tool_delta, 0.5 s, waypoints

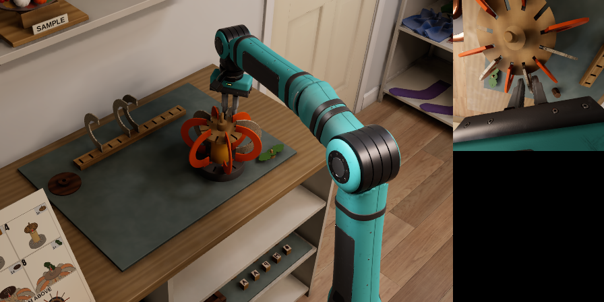R 41 1024 1362, -1 100 -2, -96 -1 29, 17. Base. Camera 1176, 2 65 76, 100 -3 0

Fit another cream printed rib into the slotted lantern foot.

R499504477500499497501 B500500500
